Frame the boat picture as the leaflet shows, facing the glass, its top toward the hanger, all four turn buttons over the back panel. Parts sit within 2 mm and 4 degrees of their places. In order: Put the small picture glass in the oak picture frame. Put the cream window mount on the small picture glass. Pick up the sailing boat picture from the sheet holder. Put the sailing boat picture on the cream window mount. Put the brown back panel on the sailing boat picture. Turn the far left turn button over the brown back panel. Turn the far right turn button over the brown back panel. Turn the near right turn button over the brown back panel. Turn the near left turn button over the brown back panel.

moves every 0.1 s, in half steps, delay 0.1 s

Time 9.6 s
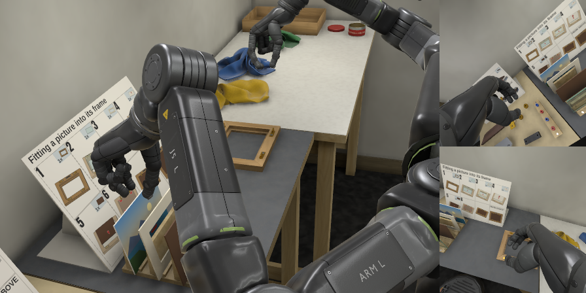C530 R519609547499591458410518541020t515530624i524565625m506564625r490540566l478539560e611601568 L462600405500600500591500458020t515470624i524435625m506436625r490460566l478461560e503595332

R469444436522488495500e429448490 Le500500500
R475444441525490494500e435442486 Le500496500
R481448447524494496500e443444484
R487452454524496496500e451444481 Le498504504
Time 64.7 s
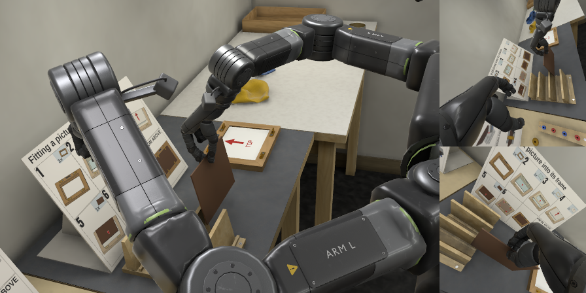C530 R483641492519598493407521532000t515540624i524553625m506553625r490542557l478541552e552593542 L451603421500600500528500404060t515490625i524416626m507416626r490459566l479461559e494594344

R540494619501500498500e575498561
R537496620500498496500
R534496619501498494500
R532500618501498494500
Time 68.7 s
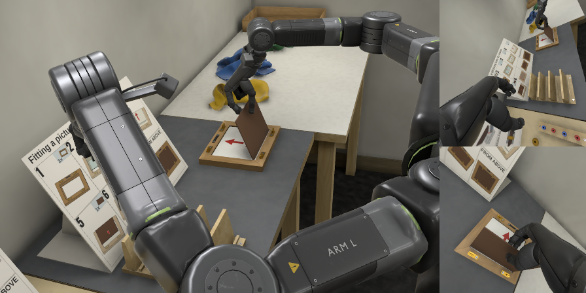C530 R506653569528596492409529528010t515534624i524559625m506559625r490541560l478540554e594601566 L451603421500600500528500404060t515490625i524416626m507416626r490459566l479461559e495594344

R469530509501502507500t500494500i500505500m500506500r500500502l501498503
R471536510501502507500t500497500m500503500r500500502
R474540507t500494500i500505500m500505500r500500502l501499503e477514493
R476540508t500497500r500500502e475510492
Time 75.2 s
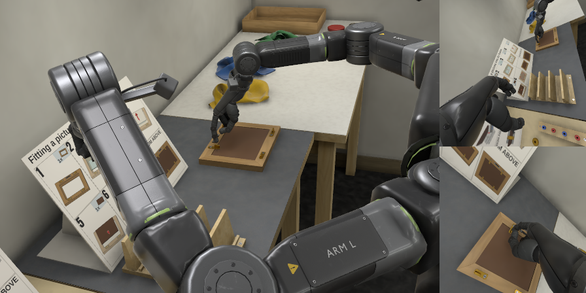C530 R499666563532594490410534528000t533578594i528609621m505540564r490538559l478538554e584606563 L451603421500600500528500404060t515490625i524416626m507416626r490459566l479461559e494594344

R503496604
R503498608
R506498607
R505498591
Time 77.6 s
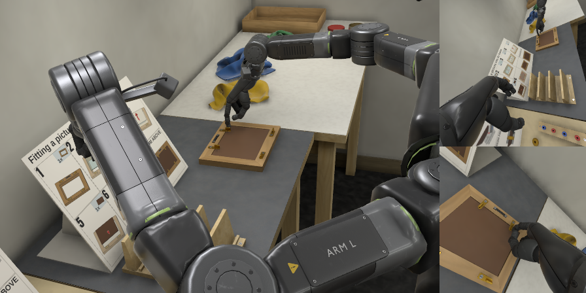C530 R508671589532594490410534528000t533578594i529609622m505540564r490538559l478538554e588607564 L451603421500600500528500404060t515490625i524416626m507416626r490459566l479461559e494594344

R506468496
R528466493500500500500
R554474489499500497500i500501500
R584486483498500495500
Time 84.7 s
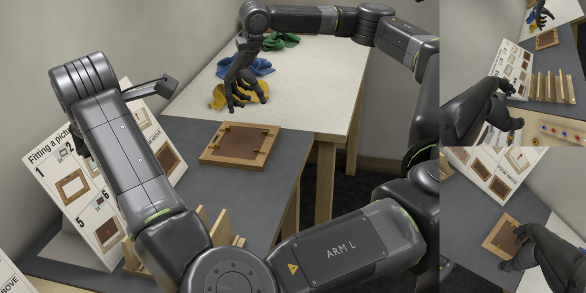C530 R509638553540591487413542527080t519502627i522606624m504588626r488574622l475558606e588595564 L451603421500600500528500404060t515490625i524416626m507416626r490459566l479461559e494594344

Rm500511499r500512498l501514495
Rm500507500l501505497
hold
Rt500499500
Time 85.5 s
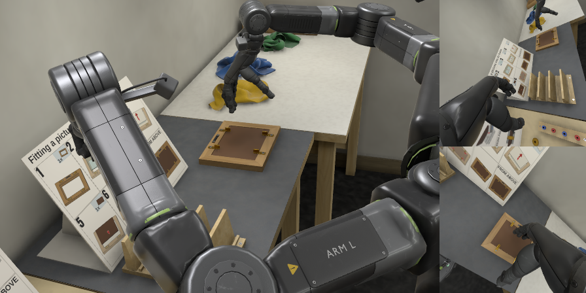C530 R509638553540591487413542527096t515487623i521606624m504606625r488606622l472605602e588595564 L451603421500600500528500404060t515490625i524416626m507416626r490459566l479461559e494594344

hold
hold
hold
hold
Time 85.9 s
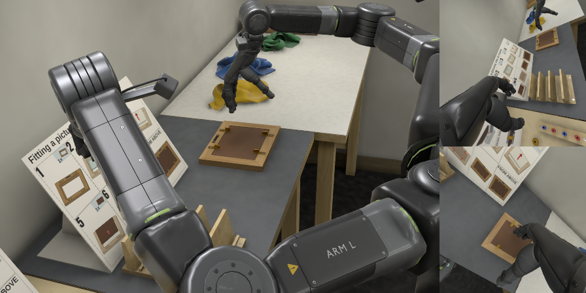C530 R509638553540591487413542527096t515488623i521606624m504606625r488606622l472605602e588595564 L451603421500600500528500404060t515490625i524416626m507416626r490459566l479461559e494594344

hold
hold
hold
hold
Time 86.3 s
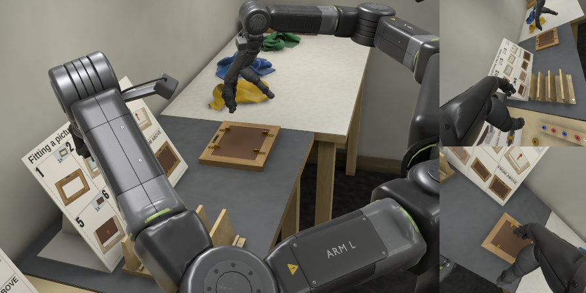C530 R509638553540591487413542527096t515488623i521606624m504606625r488606622l472605602e588595564 L451603421500600500528500404060t515490625i524416626m507416626r490459566l479461559e494594344

done
